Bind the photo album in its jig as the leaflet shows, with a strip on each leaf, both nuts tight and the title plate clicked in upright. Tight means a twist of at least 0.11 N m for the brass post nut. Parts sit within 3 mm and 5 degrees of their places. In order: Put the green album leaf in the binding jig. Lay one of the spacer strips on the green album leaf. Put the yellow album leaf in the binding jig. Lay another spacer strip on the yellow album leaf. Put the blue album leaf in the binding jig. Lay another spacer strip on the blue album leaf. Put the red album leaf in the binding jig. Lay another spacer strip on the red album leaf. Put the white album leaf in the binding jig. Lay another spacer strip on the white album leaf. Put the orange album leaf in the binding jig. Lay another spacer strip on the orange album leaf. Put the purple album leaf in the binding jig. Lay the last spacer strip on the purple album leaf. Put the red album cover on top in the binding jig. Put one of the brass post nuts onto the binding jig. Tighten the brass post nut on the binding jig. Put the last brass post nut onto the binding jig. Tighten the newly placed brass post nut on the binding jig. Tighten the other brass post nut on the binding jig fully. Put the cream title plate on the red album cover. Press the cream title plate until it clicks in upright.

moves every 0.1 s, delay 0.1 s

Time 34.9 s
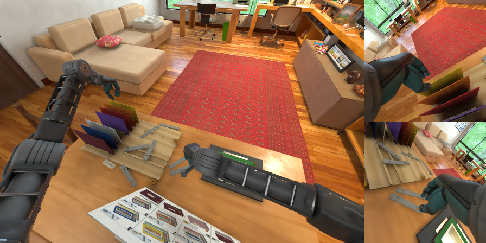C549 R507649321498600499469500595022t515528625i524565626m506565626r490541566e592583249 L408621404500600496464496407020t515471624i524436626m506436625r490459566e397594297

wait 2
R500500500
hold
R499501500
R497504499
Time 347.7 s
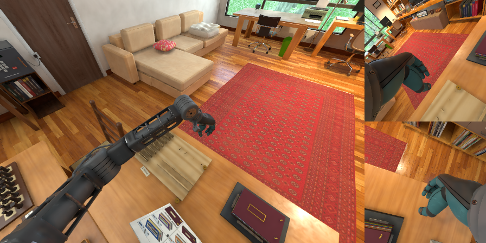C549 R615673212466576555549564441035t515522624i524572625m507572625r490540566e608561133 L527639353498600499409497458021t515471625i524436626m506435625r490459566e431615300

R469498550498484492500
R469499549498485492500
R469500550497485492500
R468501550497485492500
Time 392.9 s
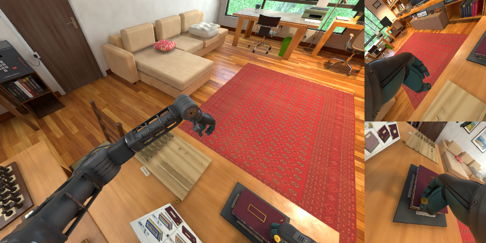C549 R597690257499600500447500585017t515531623i523563625m507564624r490543556e624592166 L527638353498600499409497458021t515471625i524436626m506435625r490459566e431615300

R499500500501509500500
hold
Rt501511497i500496498m499497499
R499500501500500499500t501512497i500495498m499496499
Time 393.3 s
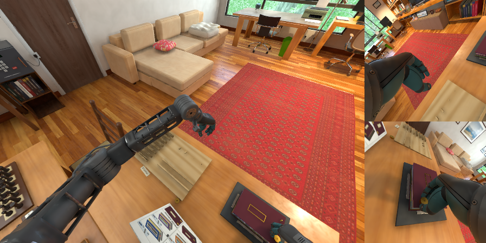C549 R597690257499600500459500591017t515531623i523563625m506564624r490543556e624591164 L527638353498600499409497458021t515471625i524436626m506435625r490459566e431615300

hold
Rt501510497i499496499m500497499
Rt501512497m500496499
Rt501507498i499498499m500498499
R499500501500498500500t500501500i500499500m500499500
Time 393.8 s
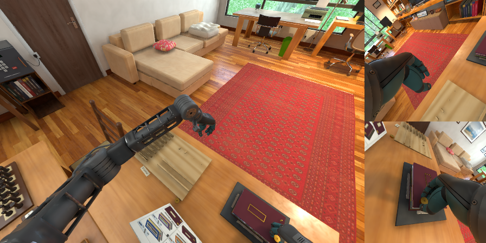C549 R597690257500600500459500591017t515531624i524563625m506564624r490543556e624591164 L527638353498600499409497458021t515471625i524436626m506435625r490459566e431615300

R500501501500493500500t500498500i501502500m500502500
R500501501500485500500t500496500i501504500m500504500
R500501500500479500500i500505500m500505500
R500500501500476500500i500503500m500503500
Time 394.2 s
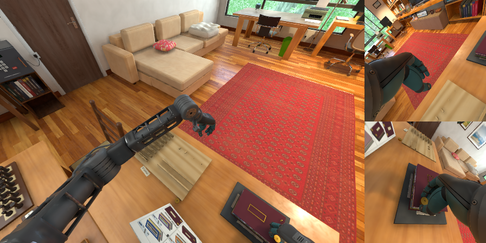C549 R597690257500600500446500584023t515528624i524566625m506566624r490543556e624592165 L527638353498600499409497458021t515471625i524436626m506435625r490459566e431615300

R500500500500473500500t500499500
R499500500500462500500t500498500i500501500m500501500r500498504e500515519
R500500500500451500500t500497500i500502500r500497506
R500499502500445500500m501501501r500497507
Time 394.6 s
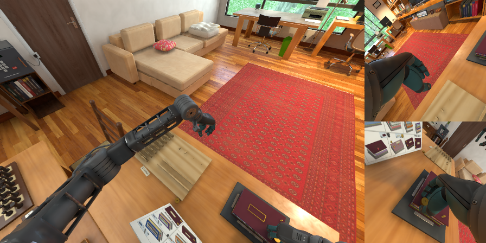C549 R596690257500600501413500550028t515526624i524568625m506569624r490542558e624596170 L527638353498600499409497458021t515471625i524436626m506435625r490459566e431615300

R499500501499443499500t500498501r500499506
R499500500499443499500m500501501
R500501500499443499500
R501501500499443499500r500500501
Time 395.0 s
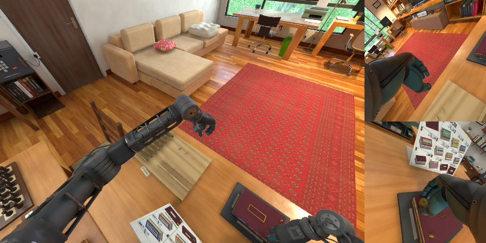C549 R596690257499600501404499471031t515523625i524570625m506570626r490540565e622607185 L527638353498600499409497458021t515471625i524436626m506435625r490459566e431615300

R500500500499443498500
R500500500499443498500
R501500500500443498500
R501500501500443498500
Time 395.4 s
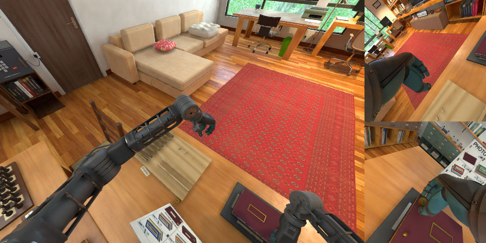C549 R596690257499600501456500410032t515523625i524570625m506570626r490540566e619611199 L527638353498600499409497458021t515471625i524436626m506435625r490459566e431615300

R501500500500443498500
R500500500500443498500
R501500500500443499500
R501500500500443499500
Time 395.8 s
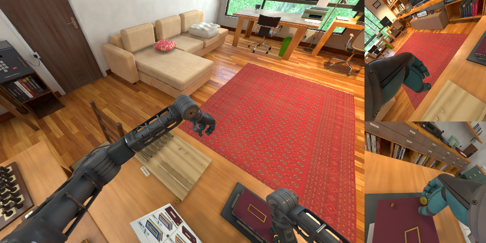C549 R596690257500600501535501407032t515523625i524570625m506570626r490540566e618610205 L527638353498600499409497458021t515471625i524436626m506435625r490459566e431615300

R501500500500443499500t500503500i499497501m500497500
R500500500500444499500t500506499i499500500m500497499
R500500500500448499500t500503500i500498501m500498500
R500500500500466499500i500499500
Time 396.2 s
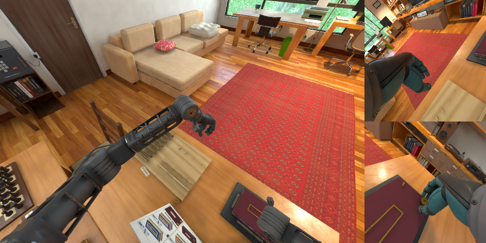C549 R597690257500600501592500462026t515527624i523569625m506568625r490540566e620606202 L527638353498600499409497458021t515471625i524436626m506435625r490459566e431615300

Rt500499500
hold
Rt500505500i500494500m500494500
Rt500505500i500495500
